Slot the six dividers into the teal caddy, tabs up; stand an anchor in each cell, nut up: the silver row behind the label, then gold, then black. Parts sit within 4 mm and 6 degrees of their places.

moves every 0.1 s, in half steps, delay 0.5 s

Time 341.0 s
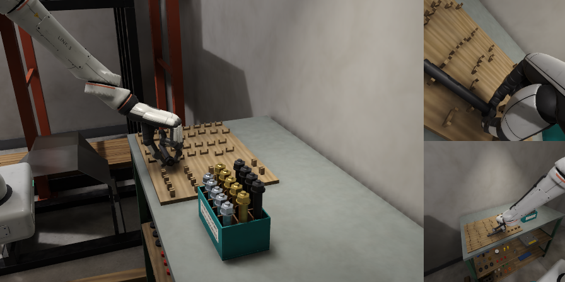C524 R466627506515598487595489529008t521547676i522588678m510564590r486560580l469559573e367495457

R499462511510500510500
R499458514510500510500
R493448529512498508500
R487442544509498505500
R481446556
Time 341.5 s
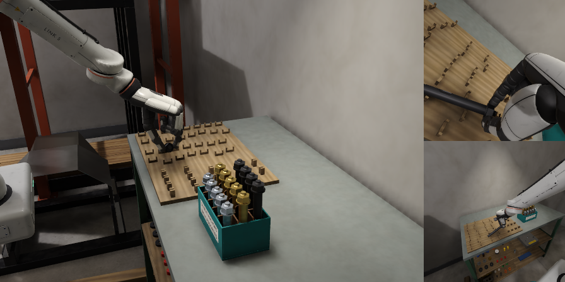C524 R465616509507600499596494528007t521548676i522588678m510564589r486561580l469560572e360493451

R479456563
R479466566
R481472556
R487466539501500502500
R494456518
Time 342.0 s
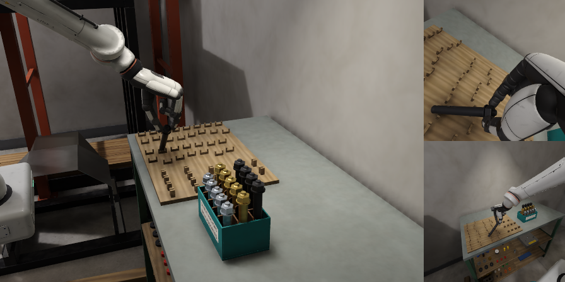C524 R463603519501600506596497529007t521548676i522588678m510564589r486561580l469560572e356493449

R502446496
R513442474
R526440456500502500500
R539452443496506501500
R555462432493512501500
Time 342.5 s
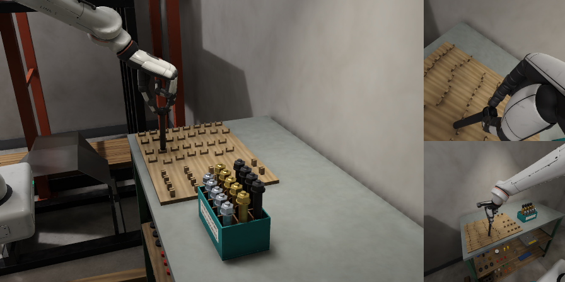C524 R459594532501600506596497529007t521548676i522588678m510564589r486561580l469560572e356493450

R566476429490518500500
R573482428489522499500
R573484428487522497500
R576484425486522499500
R576482425486522499500
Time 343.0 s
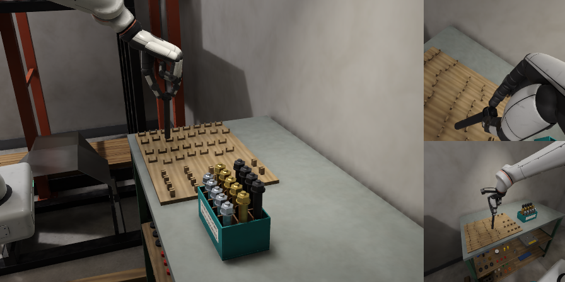C524 R467581519501600504597498524007t521548676i522588678m510564589r486561580l469560572e354493447

R576482425486522499500
R573482428486522499500
R573482425485522497500
R572484424486522496500
R566486416487520497500
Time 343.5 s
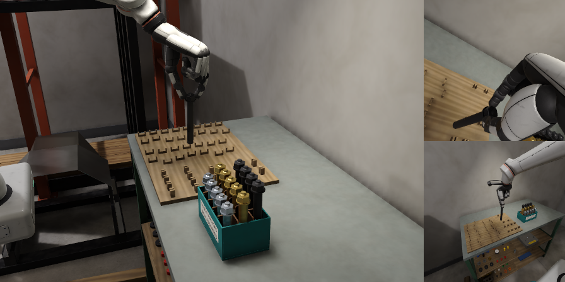C524 R488576499500600494600501504007t521548676i522588678m510564589r486561580l469560572e364494452

R553488410489516496500
R532492410492510496500
R513496412
R503498421496502498500
R499498439
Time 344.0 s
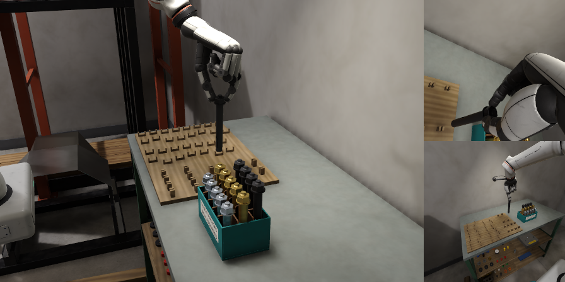C524 R507573478497599483599500484007t521548676i522588678m510564589r486561580l469560572e378497455

R497498458
R497498474
R497496487
hold
hold
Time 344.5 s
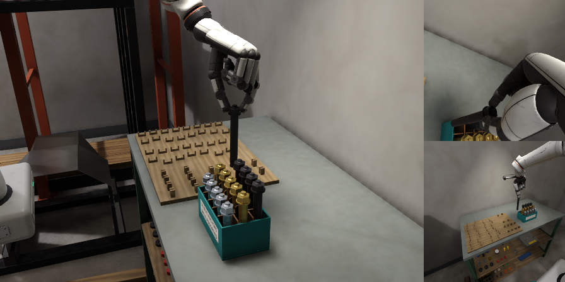C524 R512572456497598480598499479007t521548676i522588678m510564589r486561580l469560572e379497452

hold
hold
Rt502514495r499501499
R496496501
hold
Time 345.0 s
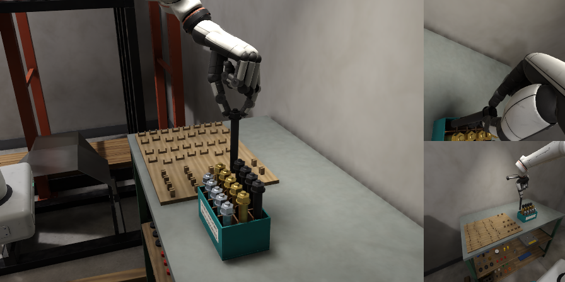C524 R512572452497598479598498479007t521548676i522588678m510564589r486561580l469560572e379497451

hold
hold
hold
hold
hold
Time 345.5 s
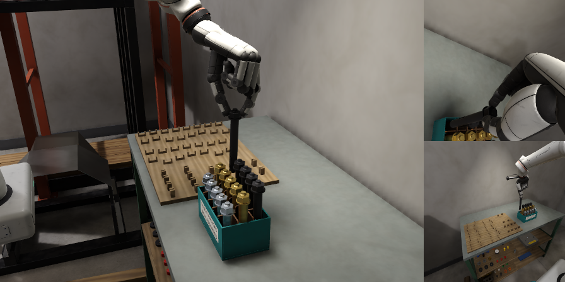C524 R511572453497598479598498479006t521548676i522588678m510564589r485562579l468560572e379497451

hold
hold
hold
R496498495499500496500
R495502494498500494500
